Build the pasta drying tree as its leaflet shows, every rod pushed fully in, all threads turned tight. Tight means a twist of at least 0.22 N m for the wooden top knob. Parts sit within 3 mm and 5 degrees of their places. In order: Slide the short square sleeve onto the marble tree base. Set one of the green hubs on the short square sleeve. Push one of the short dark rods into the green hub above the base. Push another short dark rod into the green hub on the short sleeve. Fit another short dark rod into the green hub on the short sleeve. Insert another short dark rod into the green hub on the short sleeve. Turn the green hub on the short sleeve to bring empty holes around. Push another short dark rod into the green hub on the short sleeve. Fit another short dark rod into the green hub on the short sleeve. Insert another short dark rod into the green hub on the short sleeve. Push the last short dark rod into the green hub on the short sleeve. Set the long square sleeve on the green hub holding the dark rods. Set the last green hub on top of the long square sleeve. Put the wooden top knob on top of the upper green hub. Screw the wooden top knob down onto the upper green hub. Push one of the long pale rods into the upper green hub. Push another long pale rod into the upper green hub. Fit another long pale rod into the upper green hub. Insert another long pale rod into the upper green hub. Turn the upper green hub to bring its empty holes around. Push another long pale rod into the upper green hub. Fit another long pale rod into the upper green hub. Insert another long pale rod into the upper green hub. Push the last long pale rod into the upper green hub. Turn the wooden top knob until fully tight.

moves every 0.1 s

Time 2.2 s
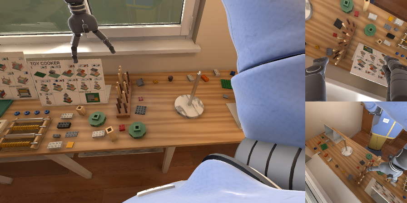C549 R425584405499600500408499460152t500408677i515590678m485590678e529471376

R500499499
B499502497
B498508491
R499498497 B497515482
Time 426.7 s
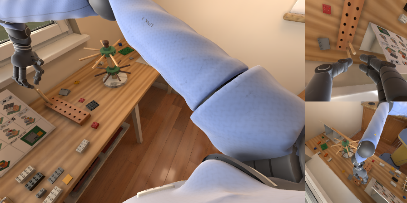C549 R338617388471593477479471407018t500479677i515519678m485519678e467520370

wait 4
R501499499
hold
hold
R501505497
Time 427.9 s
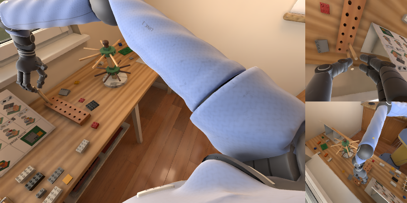C549 R338624387472593477479471407018t500479677i515519678m485519678e467524371

R500510499
R501506499
R501503499
R500500499
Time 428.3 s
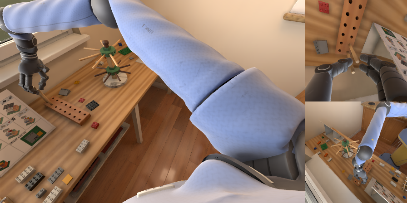C549 R338627387471593477479471407018t500479677i515519678m485519678e468526372

hold
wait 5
Rt500506500i500494500m500496501
hold
Rt500506500i500494500m500495500
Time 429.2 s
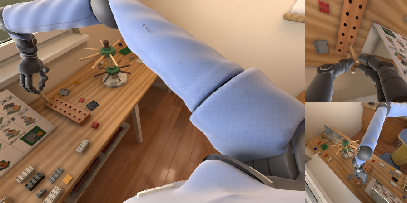C549 R338627387471593477479471407011t500483677i515516679m485517679e467526372

Rt500506499i500494499m500494499
Rt500506499i500494499m500494499
Rt500501500i500499500m500494500
Ri500499499m500495500
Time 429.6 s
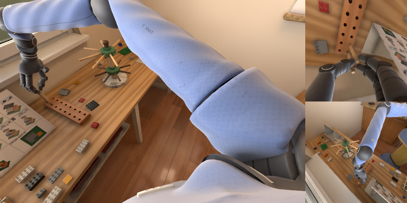C549 R338627387471593477479471407003t500486677i515513679m485510678e467526372

Rt500502499i500497499m500501500
Rt500508497i500492497m500497498
Rt500514494i500488496m500494496
Rt500517492i500486494m500490495
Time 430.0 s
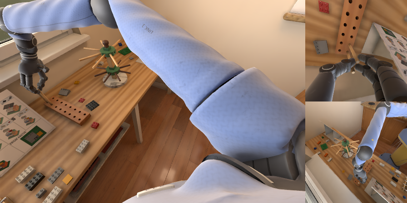C549 R338627387471593477479471407000t500489676i515513679m485505675e467526372

Rt500515493i500485494
Rt500513494i500484493
Ri500483493m500497499
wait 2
R501491499
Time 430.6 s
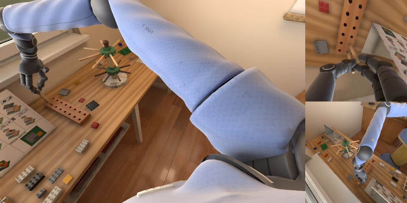C549 R338627387471593477479471407000t500490676i515514679m485503675e467526372

R501481499
R501470499e500483496
R502462499500499501500e502477496
R510453502502496503500e514473503
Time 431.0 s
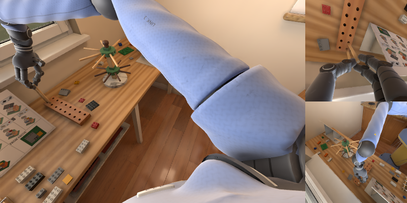C549 R339618387471593478480471406000t500490676i515514679m485503675e469518371

R520451505504493505500e529471511
R532456509505490508500e547468519
R542465513507487510500
R548472515508485511500
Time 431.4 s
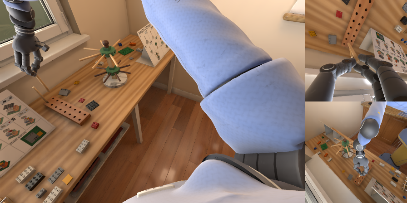C549 R351597392463591481497479402000t500490676i515514679m485503674e490504380

R550476515509483512500
R552479515511483512500t500511495
R553480516512483513500e576488515
R554482516513483512500e575492511
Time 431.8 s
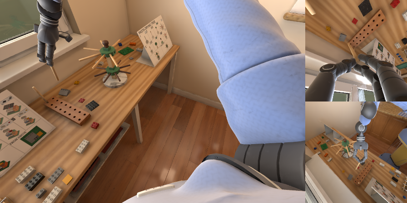C549 R371588398452587485520495402000t500490676i515514679m485503674e524498388

R555485516514483512500e575497508
R555489516515483512500
R555490517516484512500
R556493517516485511500i500482492
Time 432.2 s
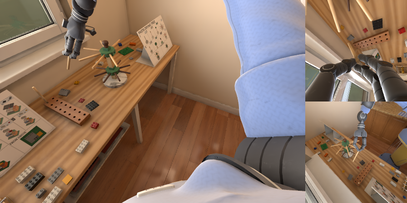C549 R397582407438578492545527414000t500490676i515514679m485503674e557497390

R556496517517485511500e572510494
R556499517518485511500e571513491
R556501516519485510500e569518489
R556505517520486510500e568522486
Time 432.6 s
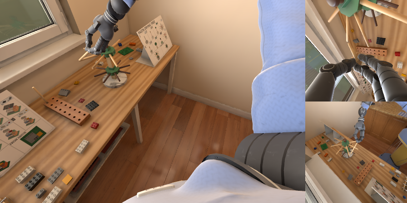C549 R422581415427568498554556437000t500490676i515514679m485503674e588502386

R555507517520487510500e566525483
R555509517520488509500e563529481
R554512516521489509500e560531479
R554515516521490509500e556532477
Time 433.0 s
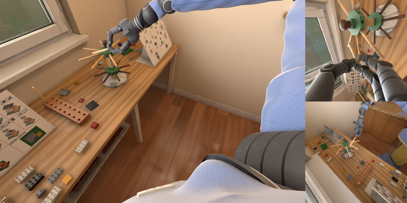C549 R446585423418557504553579469000t500490676i515514679m485503674e616513378

R553517516522490508500e551532476
R552520516522491508500e547533475
R551521515522492508500e543533474
R548522515521493507500e538531475
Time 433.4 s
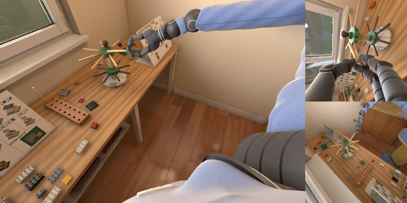C549 R469594430411544509545589504000t500490676i515514679m485502674e637526366

R543524514519494506500e528527480
R528525513516496505500
R510527510512498503500
R496522508507499502500
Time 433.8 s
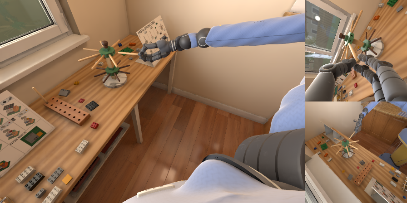C549 R482606437407535513538588529000t500490676i515514679m485502674e643535362

R489515504e492515509
R491508501e495515506
R495503500e498511503
R497500499e498505502
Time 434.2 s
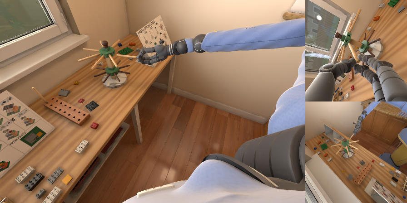C549 R479611438407534513537588531000t500490676i515514679m485502674e641540364

Re499505501
hold
Rt500510496i500481491
hold
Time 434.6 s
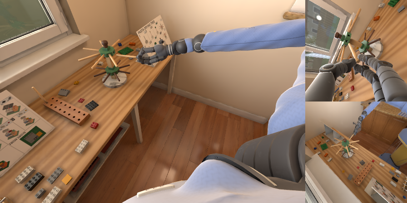C549 R478610438407534514537588531000t500490676i515514679m485502674e641540364

hold
hold
hold
hold
R499498499
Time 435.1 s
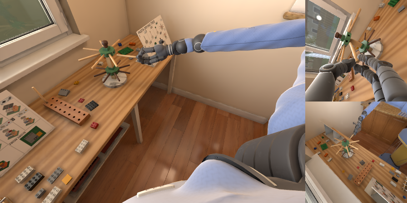C549 R478610438407534514537588531000t500489676i515513678m485502674e641540364

hold
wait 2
R498497499
R496495499501500501500
R495495499501499502500
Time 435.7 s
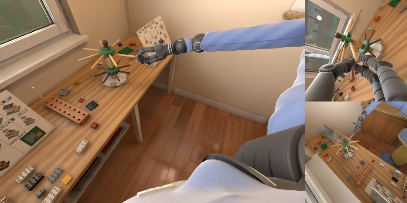C549 R478610438407533514536588531000t500489676i515513678m485502674e641540365

R495496499
R495495500500500502500
R495495500
R495496500501500501500
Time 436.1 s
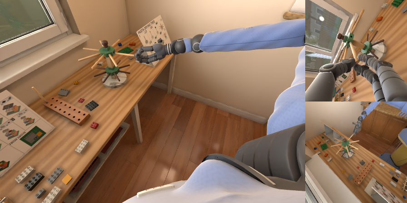C549 R476608439406531513534589531000t500489676i515513678m485502674e640541366

R494497500
R495498499500500501500
R497498499
R498499500
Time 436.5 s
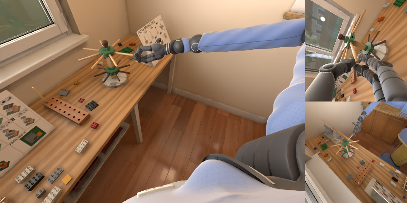C549 R474608439405530513533589532000t500489676i515513678m485502674e639541367

R497499500
R497498499
R497498499
R497498499
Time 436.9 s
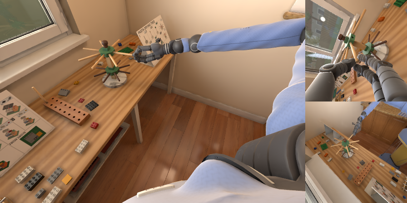C549 R473608440405530513533589532000t500489676i515513678m485502674e638541368

R497499499
R496499500
R495498500
R495498500
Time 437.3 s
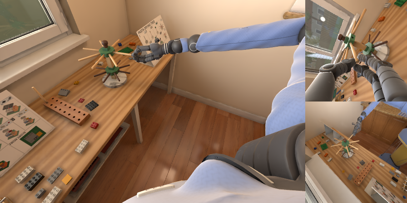C549 R471608440405530513533589532000t500489676i515513678m485502674e637541369

R495498500
R494498500
R494498500
R495498500
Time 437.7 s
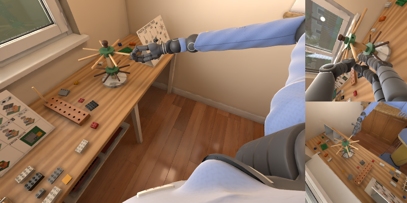C549 R469608440405530513533589532000t500489676i515513678m485502674e635541370

R495498500
R495498500
R495498500
R496498499
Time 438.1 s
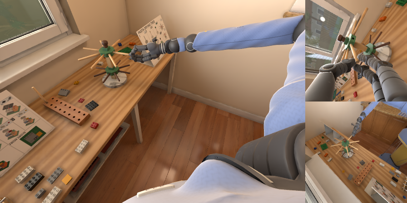C549 R468608441406530513533589532000t500489676i515513678m485502674e633541371

R500498498
hold
hold
hold
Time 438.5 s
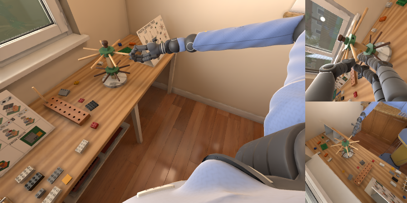C549 R468608441405530513533589532000t500489676i515513678m485502674e634541371

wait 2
Rt500508497i500488495
Rt500502499i500497499m500499500
Rt500499500i500501500m500501500
Rt500497500i500502500m500503500
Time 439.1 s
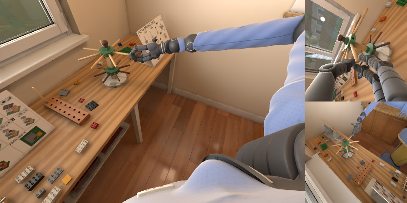C549 R468608441405530513533589532000t500487677i515515679m485502674e634541371

Rt500496500i500503500m500504500
Rt500494500i500504500m500508501
Rt500493500i500506500m500512503
Ri500503500m500512503
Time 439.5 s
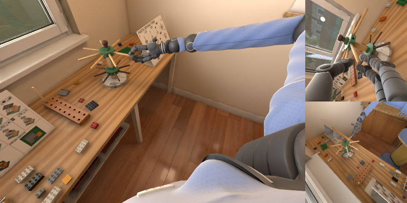C549 R468608441405530513533589532010t500482677i515519679m485510675e634541371

Rm500509502
Rm500505501
R501497498m500503501
R506491497
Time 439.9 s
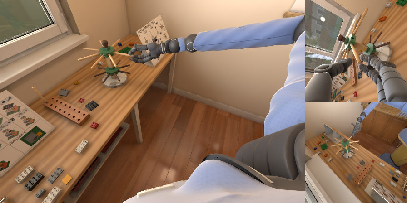C549 R468608441405530513533589532018t500479677i515520679m485518677e634541371

R511485493499500499500
R513480485497501499500
R507479474493502499500
R492484461487503498500
